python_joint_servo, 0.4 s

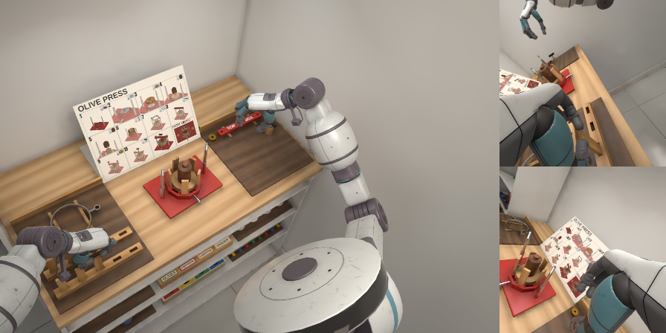R joints 33 48 7 102 72 -84 -23, 655 -454 261, 14 10 -98, 80 57 17, 45, tips 22 25 153, 34 90 155, 9 91 154. L joints 88 60 -97 110 106 -47 -46, 563 173 106, 0 -1 -100, -9 100 -1, 8, tips 25 -37 133, 27 -75 135, 9 -54 86. Torso joints 559. Base. Camera -51 316 1430, 39 -45 -80, -60 -79 15
right.servo_j([0.576, 0.832, 0.114, 1.784, 1.263, -1.467, -0.407])
right.gripper.move(0.045)
right.move_thumb(0.022, 0.025, 0.153)
right.move_index(0.034, 0.090, 0.155)
right.move_middle(0.009, 0.091, 0.154)
left.servo_j([1.541, 1.040, -1.690, 1.913, 1.853, -0.824, -0.810])
left.gripper.move(0.008)
left.move_thumb(0.025, -0.037, 0.133)
left.move_index(0.027, -0.075, 0.135)
left.move_middle(0.009, -0.054, 0.086)
torso.move(0.559)
base.move(0.000, 0.000, 0.000)

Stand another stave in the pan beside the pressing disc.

right.move_thumb(0.021, 0.025, 0.153)
left.servo_j([1.589, 1.054, -1.661, 1.942, 1.873, -0.876, -0.771])
left.gripper.move(0.000)
left.move_thumb(0.025, -0.042, 0.131)
left.move_index(0.028, -0.070, 0.133)
left.move_middle(0.009, -0.054, 0.080)
